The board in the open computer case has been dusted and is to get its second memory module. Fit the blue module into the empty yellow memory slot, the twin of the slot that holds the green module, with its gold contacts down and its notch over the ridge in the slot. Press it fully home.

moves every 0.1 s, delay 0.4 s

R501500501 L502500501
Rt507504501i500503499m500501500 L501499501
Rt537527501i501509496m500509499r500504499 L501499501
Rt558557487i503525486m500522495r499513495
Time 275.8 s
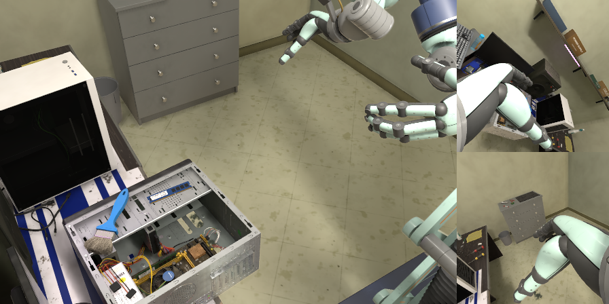C543 R532617462430571514520500598096t515488623i521606624m504606625r487607622e594562503 L561585376433517572567473569096t515512623i521394624m504394625r487393622e612608291

Rt549581466i505530479m500538483r497528485
Rt509586453i504527478m500535479r496530480
Rt485560464r496521484
R502499502t481532479i501505495
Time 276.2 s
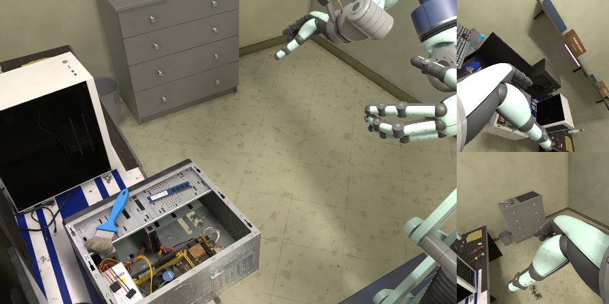C543 R532617462431571514520500598088t553513623i522615620m504617624r487612620e594561502 L561585376433518572567473569096t515512623i521394624m504394625r487393622e612608291

Rt492510493i499500500m501500500r499502498
Rt496494505i493477517m500473518r500489509
Rt492478513i490443525m500427518r502450521
Rt481464512i494422518m501402483r506410498
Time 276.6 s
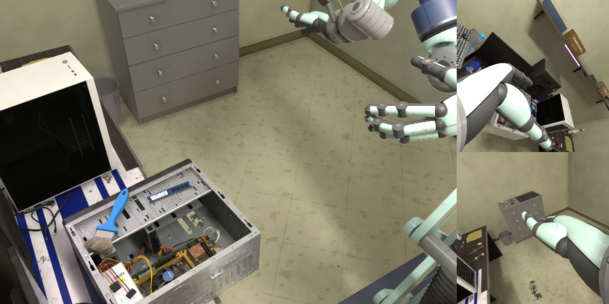C543 R532617462431571514520500598031t563599576i526639603m504652604r483642600e594562502 L561585376433518572567473569096t515512623i521394624m504394625r487393622e612608291

Rt470456501i498440505m502425453r507416459
Rt471463493i500472497m502467456r505453450
Rt481477494i500492498m501494479
Rt493492498
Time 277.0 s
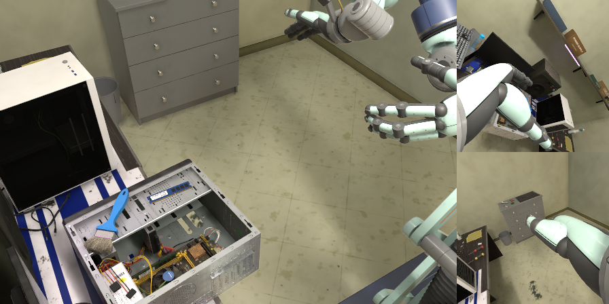C543 R532617462431571514520500598000t550582587i516582629m504576620r485587620e594562503 L561585376433518572567473569096t515512623i521394624m504394625r487393622e612608291

Rt497497498i500497500m500500498r500500495
R500498501499500501500
R499497501498499502500i501495499e495493489
R495497500497499503500t499499500e498489487
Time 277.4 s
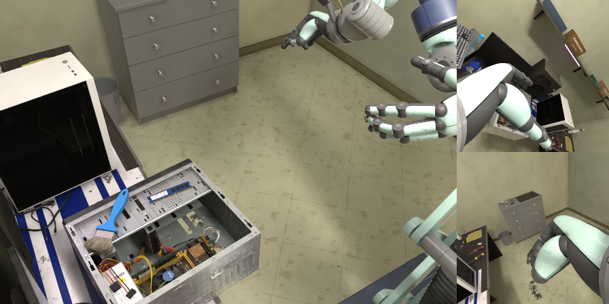C543 R532617462431571514520500598000t523546582i516553626m506544575r490540570e594562503 L561585376433518572567473569096t515512623i521394624m504394625r487393622e612608291

R492495499495499505500e497491489
R488494497492498507500
R483493497490497509500
R480493497488496511500
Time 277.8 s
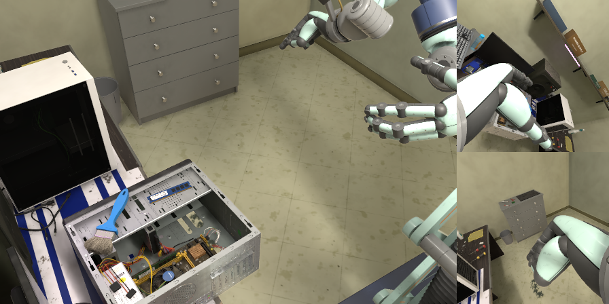C543 R531617462429569512519503598000t521545580i517548625m506544575r490540567e596560502 L560585376433518572567473569096t515512623i521394624m504394625r487393622e612608291

R478492496487496512500
R477491495487496513500
R476491494487496513500
R477492494487496513500
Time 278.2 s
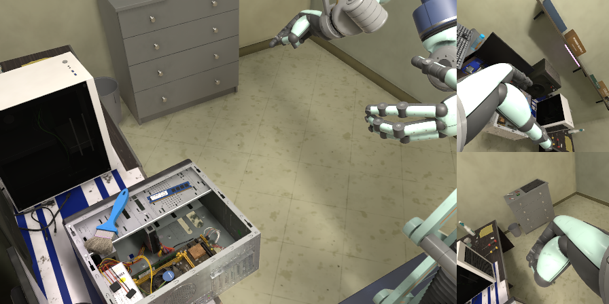C543 R523614459420560500514519597000t521544580i517548625m506544575r490540567e597564506 L561585376433518572567473569096t515512623i521394624m504394625r487393622e612608291

R477492495487496513500
R477491496487495513500
R478490496487495513500
R480488496487494513500
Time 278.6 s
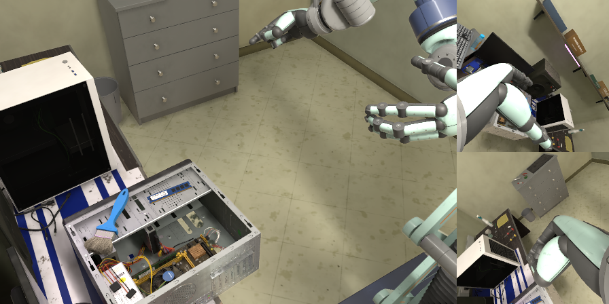C543 R512610456411543485503539592000t521544580i517548625m506544575r490540567e594571511 L561585376433518572567473569096t515512623i521394624m504394625r487393622e612608291

R481488496487494512500
R482487496488493512500
R484485496489493513500
R485485495489492513500
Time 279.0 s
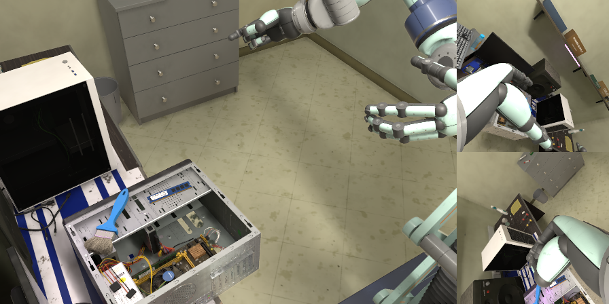C543 R500605452406518470485556581000t521544580i517548625m506544575r490540567e591581515 L561585376433518572567473569096t515512623i521394624m504394625r487393622e612608291

R485485495488492513500
R485486495489491513500
R486487494489491512500
R487487493490490512500
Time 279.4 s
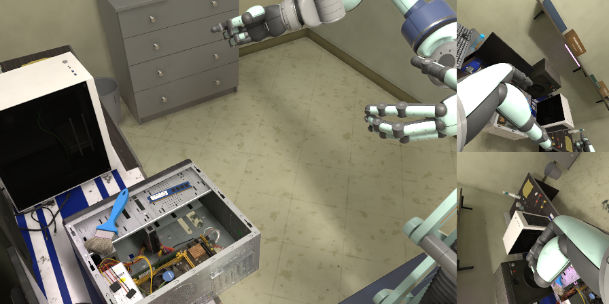C543 R492598448409495459466564568000t521544580i517548625m506544575r490540567e589591519 L561585376433518572567473569096t515512623i521394624m504394625r487393622e612608291

R490488491491489512500
R492490490492488512500
R494492488493487511500
R496493487494486511500
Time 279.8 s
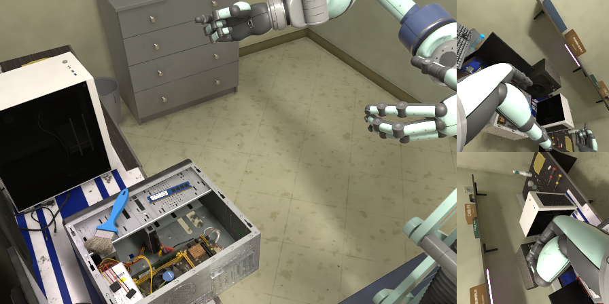C543 R486592445416475451448566554000t521544580i517548625m506544575r490540567e587598520 L561585376433518572567473569096t515512623i521394624m504394625r487393622e612608291

R497494486494485510500
R499497484495485510500
R501501482497485509500
R503506480499484508500
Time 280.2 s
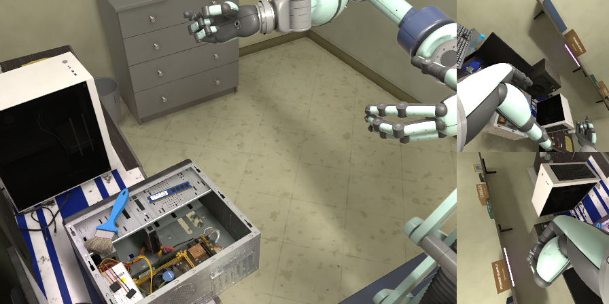C543 R482588438432457441430561536000t521544580i517548625m506544575r490540567e585603520 L561585376433518572567473569096t515512623i521394624m504394625r487393622e612608291

R505510479500483507500
R507514478502483505500
R509518476504483504500
R510520478505484503500
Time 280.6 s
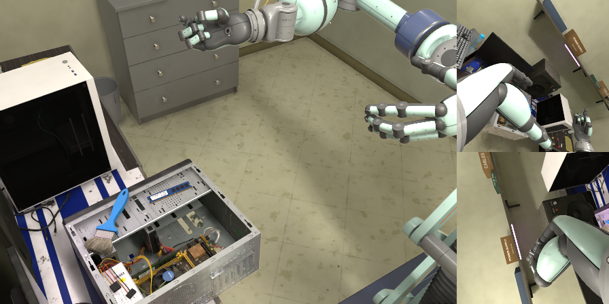C543 R481587429453447430417553515000t521544580i517548625m506544575r490540567e581610519 L561585376433518572567473569096t515512623i521394624m504394625r487393622e612608291

R510521482506486502500
R510520483505487502500
R510517485504490502500
R508516488504493502500
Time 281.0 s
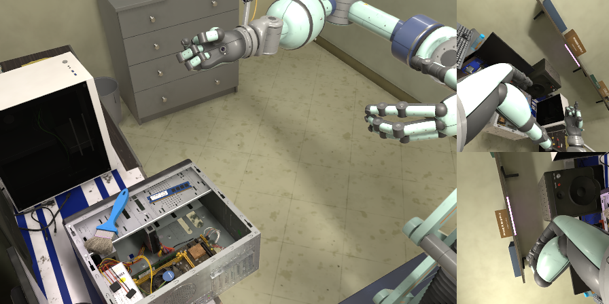C543 R484594415477449417412548495000t521544580i517548625m506544575r490540567e575619516 L560585376433518572567473569096t515512623i521394624m504394625r487393622e612608291

R507515490504494501500
R506513490504495501500
R505511491504495501500
R505516488505494500500
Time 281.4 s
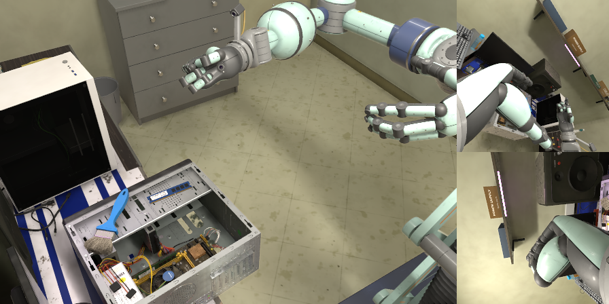C543 R486600408490454412413547485000t521544580i517548625m506544575r490540567e572621513 L561585376433518572567473569096t515512623i521394624m504394625r487393622e612608291

R507525481508491499500
R509533476511488499500e477496481
R509536475514488498500e478495478
R508539476515489498500e477494476
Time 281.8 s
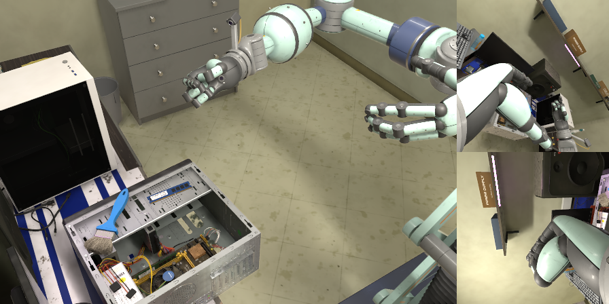C543 R487605404497458409414547481000t521544580i517548625m506544575r490540567e570618512 L561585376433518572567473569096t515512623i521394624m504394625r487393622e612608291

R508536479515490498500
R507537481516491498500
R507537484517492498500
R506538486518493498500
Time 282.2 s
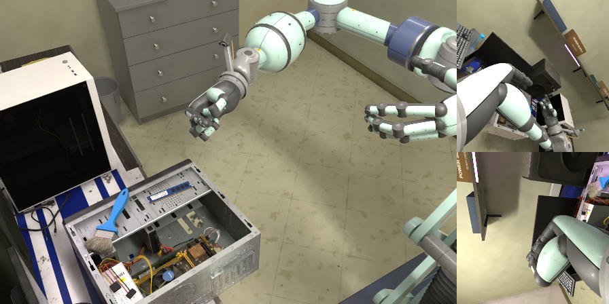C543 R491621393512475404419553476000t521544580i517548625m506544575r490540567e564616507 L560585376433518572567473569096t515512623i521394624m504394625r487393622e612608291

R505538488518494497500
R505537489518495497500
R504536490519496498500
R503533491519497499500
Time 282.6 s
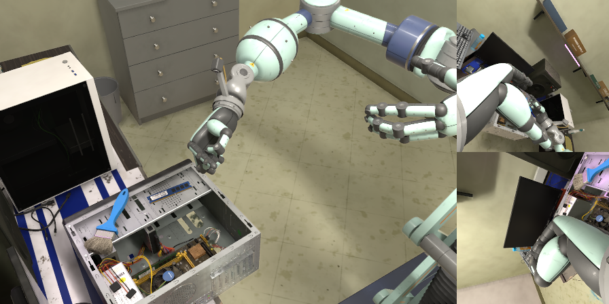C543 R494639386524498403424562480000t521544580i517548625m506544575r490540567e558611500 L561585376433518572567473569096t515512623i521394624m504394625r487393622e612608291

R502528494518498499500e483489468 L502499501
R501524497518499499500e484492468
R498520501519500500500e486491469
R497516503519501501500e487491469
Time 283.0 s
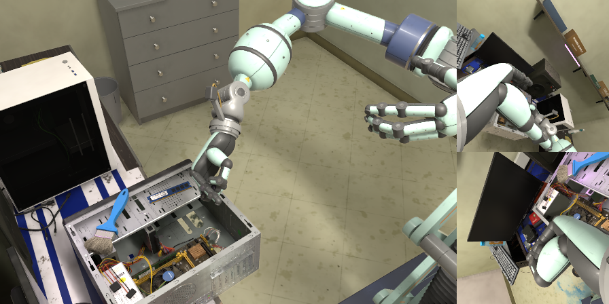C543 R495656382531522407428569493000t521544580i517548625m506544575r490540567e552605491 L561585376433518572567473569096t515512623i521394624m504394625r487393622e612608291

R496513504518502501500e489490470
R495511506518503501500e489493470
R494510506519504502500e489497470
R494510506519504502500e489499469
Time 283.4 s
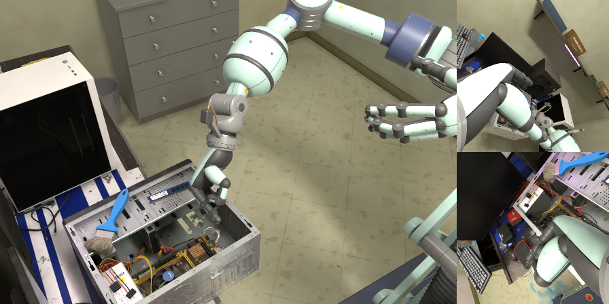C543 R494666382532546417429569511000t521544580i517548625m506544575r490540567e548599482 L561585376433518572567473569096t515512623i521394624m504394625r487393622e612608291

R494510506518504503500e489501468
R494509507517504503500e490502469
R493509508517505504500e491504470
R492507509516506505500e491505471
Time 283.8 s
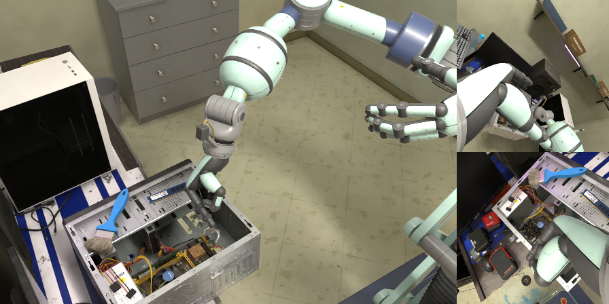C543 R490672385527567431429562532000t521544580i517548625m506544575r490540567e546596474 L561585376433518572567473569096t515512623i521394624m504394625r487393622e612608291

R491505510515507507500e492505472
R491504511515508508500e492508473
R490505511515509508500e492511472
R489504511515509508500e492512470
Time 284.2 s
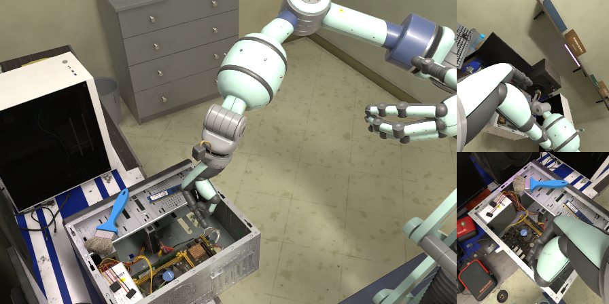C543 R486677389519583448429548551000t521544580i517548625m506544575r490540567e544595466 L561585376433518572567473569096t515512623i521394624m504394625r487393622e612608291

R489503510515508508500e492515470
R490504511515508508500e493516471
R491504510513508508500e493517470
R492503509512507507500e494519472
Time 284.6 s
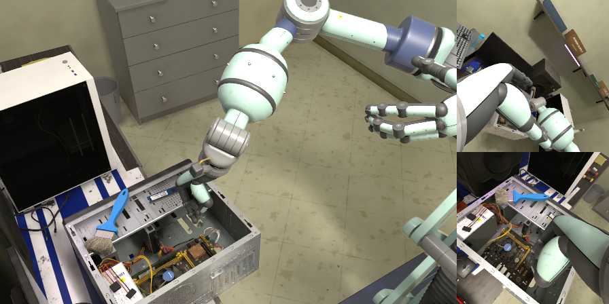C543 R481679394504594467432527568000t521544580i517548625m506544575r490540567e542596459 L561585376433518572567473569096t515512623i521394624m504394625r487393622e612608291

R493503508510505506500e495520477
R496502506508504505500e496520481
R498501504505503503500
R499500503503502502500
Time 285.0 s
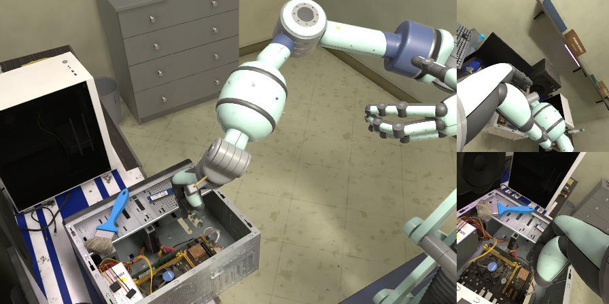C543 R476681399491599487438505579000t521544580i517548625m506544575r490540567e540601452 L561585376433518572567473569096t515512623i521394624m504394625r487393622e612608291

hold
hold
hold
hold
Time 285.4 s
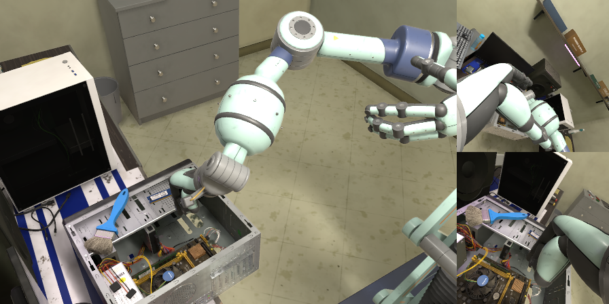C543 R473682401486599496442495581000t521544580i517548625m506544575r490540567e539605449 L561585376433518572567473569096t515512623i521394624m504394625r487393622e612608291

hold
R503499502
hold
hold
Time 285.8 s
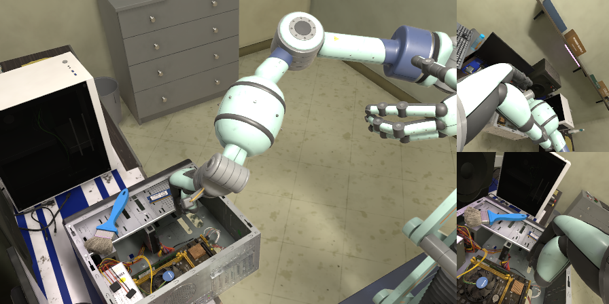C543 R473682401485599496442495581000t521544580i517548625m506544575r490540567e539605449 L561585376433518572567473569096t515512623i521394624m504394625r487393622e612608291

hold
R501503501
R500510500
R499520499
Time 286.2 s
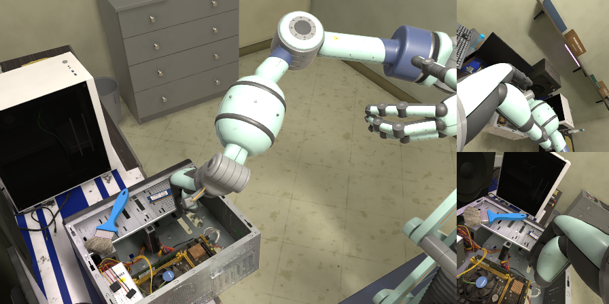C543 R474682401485599496442495581000t521544580i517548625m506544575r490540567e539604449 L561585376433518572567473569096t515512623i521394624m504394625r487393622e612608291

R498528498
R498536497
R497540496500501500500
R497542497
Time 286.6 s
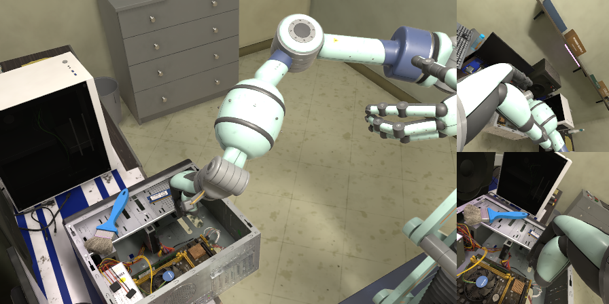C543 R473687400485599496442495581000t521544580i517548625m506544575r490540567e538607448 L561585376433518572567473569096t515512623i521394624m504394625r487393622e612608291

R497541497
R498537497
R499531498
R500522499
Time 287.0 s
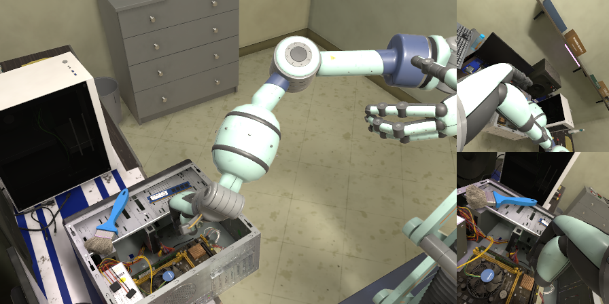C543 R471704399486599496443495582000t521544580i517548625m506544575r490540567e537617441 L561585376433518572567473569096t515512623i521394624m504394625r487393622e612608291

R501513500
R502505500500500500500
hold
hold
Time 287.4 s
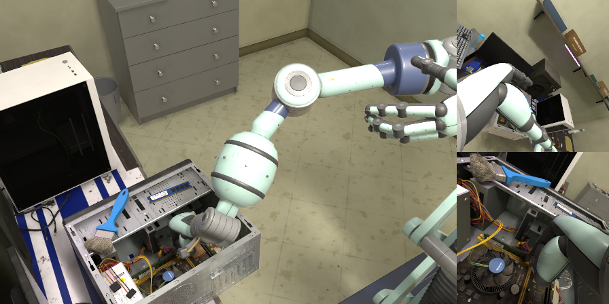C543 R470718398486599496443495582000t521544580i517548625m506544575r490540567e538627435 L561585376433518572567473569096t515512623i521394624m504394625r487393622e612608291

hold
hold
hold
R501498501
hold
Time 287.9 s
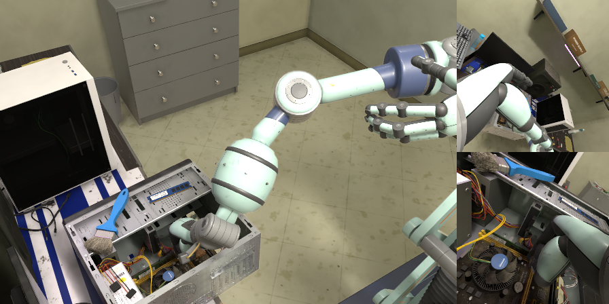C543 R470720397486599496443495582000t521544580i517548625m506544575r490540567e539629434 L561585376433518572567473569096t515512623i521394624m504394625r487393622e612608291

R502498501
hold
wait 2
R502499503
R502501504
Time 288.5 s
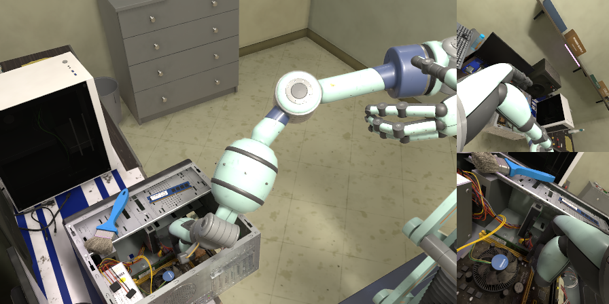C543 R470720397486599496443495582000t521544580i517548625m506544575r490540567e539629434 L561585376433518572567473569096t515512623i521394624m504394625r487393622e612608291

R503502505
R503502505
R503502505
R503502505
R503502505
R503502505
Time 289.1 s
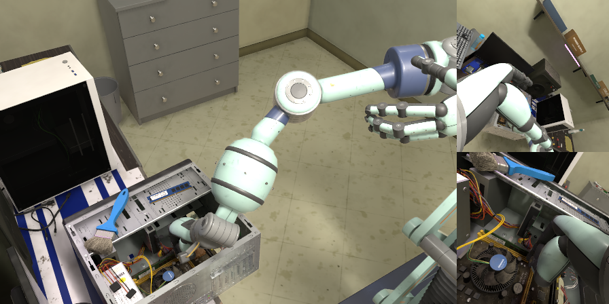C543 R470721399486599496443495582000t521544580i517548625m506544575r490540567e539629435 L561585376433518572567473569096t515512623i521394624m504394625r487393622e612608291

R502502505
R502503505
R501503504
R501503504
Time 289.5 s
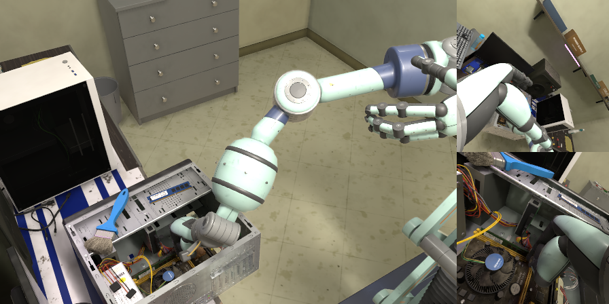C543 R470722400486599496443495582000t521544580i517548625m506544575r490540567e539630436 L561585376433518572567473569096t515512623i521394624m504394625r487393622e612608291

R501503504
R502503504
R501503504
R501502504500501501500
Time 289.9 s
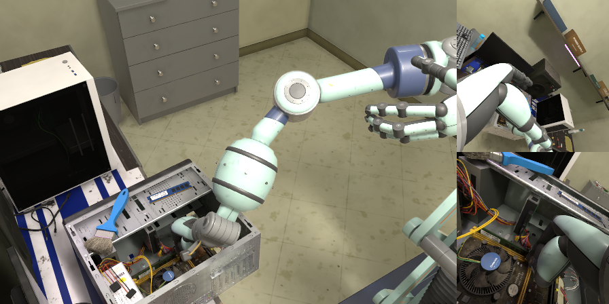C543 R470724402486599497443495582000t521544580i517548625m506544575r490540567e539631437 L561585376433518572567473569096t515512623i521394624m504394625r487393622e612608291

R501502504
R501503504500500500500
R502498501500500500500i500499500
R503498500 L501500501
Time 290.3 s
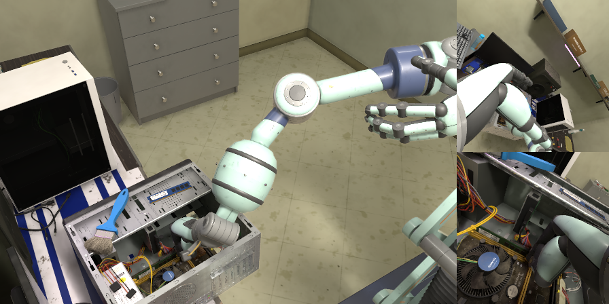C543 R470726403486599496443495582000t521544580i517548625m506544575r490540567e539632437 L561585376433518572567473569096t515512623i521394624m504394625r487393622e612608291

Ri500501500
hold
hold
Ri499502501
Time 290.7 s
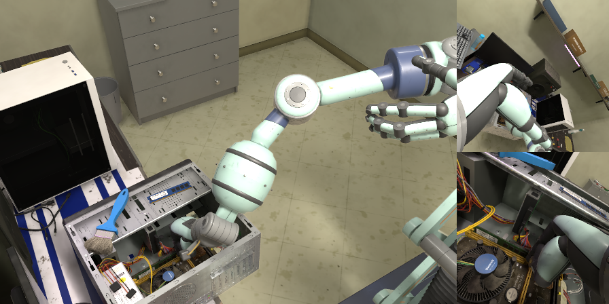C543 R470726403485599497444494582000t521544580i518547624m506544575r490540567e539632437 L561585376433518572567473569096t515512623i521394624m504394625r487393622e612608291

Ri499502501
R502499501
R502501501
R503503501
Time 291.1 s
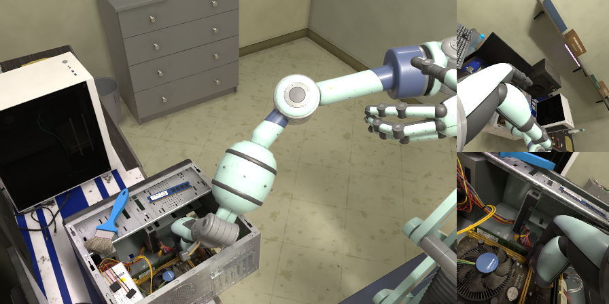C543 R470726403485599497444494582000t521544580i518546624m506544575r490540567e539632437 L561585376433518572567473569096t515512623i521394624m504394625r487393622e612608291

R503506501500499499500
R504508502i500502501
R506509502
R507509503
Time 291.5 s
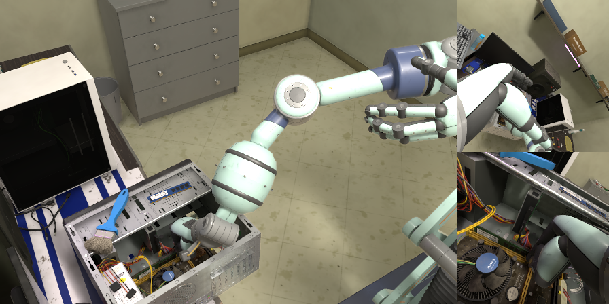C543 R470726403485599497444494582000t521544580i517547624m506544575r490540567e539633436 L561585376433517572567473569096t515512623i521394624m504394625r487393622e612608291

R509510504i499504501
R509510505
R510511505
R508508504i499505502
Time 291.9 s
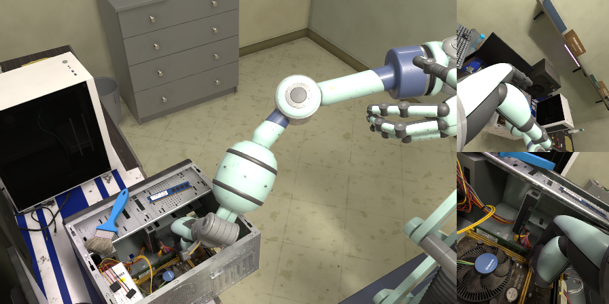C543 R470726404485599496443494582000t521544580i518546624m506544575r490540567e539633437 L561585376433517572567473569096t515512623i521394624m504394625r487393622e612608291

R506502503i499506502
R506494500500500499500i499505502
R503483496
R504477489i499500500
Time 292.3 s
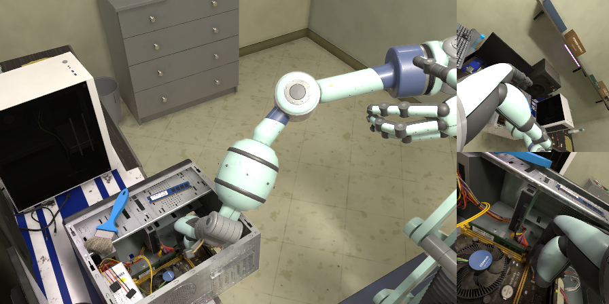C543 R471727405484599496443494582000t521544580i518546623m506544575r490540567e539632439 L561585376433517572567473569096t515512623i521394624m504394625r487393622e612609291

R507478482i500498499
R508482480
R507487483i500499500
R505492490i500499500
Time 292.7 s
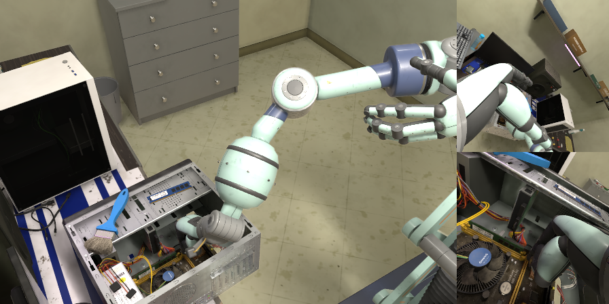C543 R473723403485599496443495582000t521544580i517550625m506544575r490540567e538628440 L560585376433518572567473569096t515512623i521394624m504394625r487393622e612608291

R503496497i500499500
Ri500499500
Ri500501500 L502499501
Ri500501500
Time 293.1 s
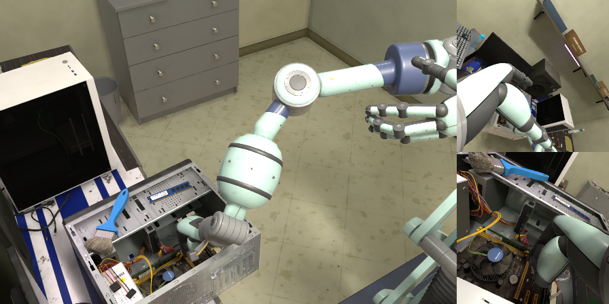C543 R475717395486599496443495582000t521544580i517548625m506544575r490540567e538626436 L561585376433518572567473569096t515512623i521394624m504394625r487393622e612608291

hold
hold
Rt500501509i498512504
Rt498492529i497532505
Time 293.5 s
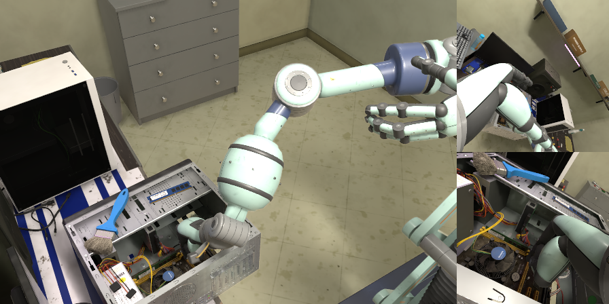C543 R475716395486599496443495582000t521544580i518546624m506544575r490540567e538626436 L561585376433518572567473569096t515512623i521394624m504394625r487393622e612608291

Rt496468542i497545502
Rt495450533i499545498
Rt497456514i500534495
Rt498472500
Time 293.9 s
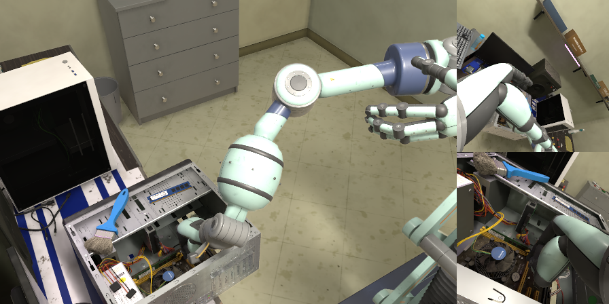C543 R475716395486599496443495582000t520544592i516557627m506544575r490540567e538626436 L561585376433518572567473569096t515512623i521394624m504394625r487393622e612608291

hold
hold
hold
R501494502t500508501i500496501
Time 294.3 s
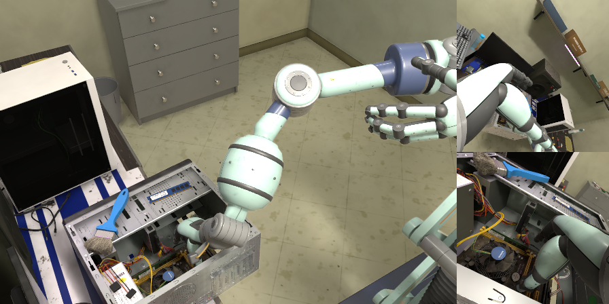C543 R475717395486599496443495582065t516493624i515603625m506544575r490540567e538626436 L561585376433518572567473569096t515512623i521394624m504394625r487393622e612608291

R501488503t500511501i500493501
R501480505499500499500t500513501i500491501
R501473507498500499500t500511500i500492499
R499465509498500499500t500511500
R499462511498500499500t500511500
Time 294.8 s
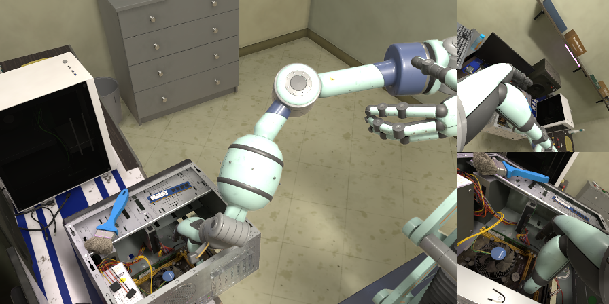C543 R475715395486599496443495582064t515493624i515600625m506544575r490540567e538624437 L561585376433518572567473569096t515512623i521394624m504394625r487393622e612608291

R498463516497500500500t500511500i500497499
R496467522497500501500t500511500i500494500
R493475529497501502500t500510500i500491500
R491483534497503503500t500509500i500490500
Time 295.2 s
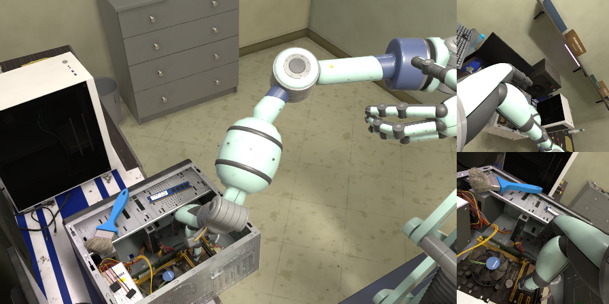C543 R474703398487599494443498582044t515508624i515589626m506544575r490540567e537616445 L561585376433518572567473569096t515512623i521394624m504394625r487393622e612608291

R490491538498504504500t500507500i500489500
R489496540498505504500t500501500i500489500
R490501539498506503500t500502500i500493500
R490504536499506502500t500502500i500495500e501506505
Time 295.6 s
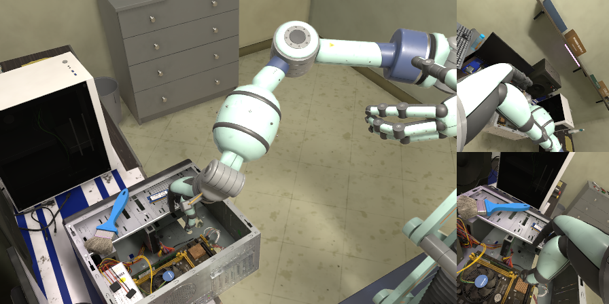C543 R471691407485598489444500583027t515520624i515582625m506544575r490540567e539610458 L561585376433518572567473569096t515512623i521394624m504394625r487393622e612608290

R491506530499505501500t500503499i500497499r500500499
R492505522499503501500t501513497i501486497m500500498r500500497
R496505514500502501500t499500500i500498500m501500500r500499500
R498504507t500506499i500495499m500500499r500500499
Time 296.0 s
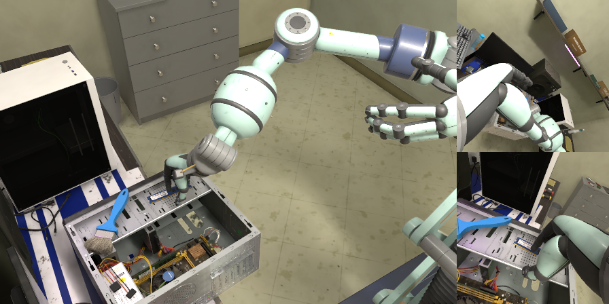C543 R466690423479597488450500587017t515525624i515570625m506543574r490540567e541611468 L561585376433518572567473569096t515512623i521394624m504394625r487393622e612609290

R500501503t499494501i499505501m500500501r500500501
R501499501t500496501
Rt500495501r500500501
Ri500502501
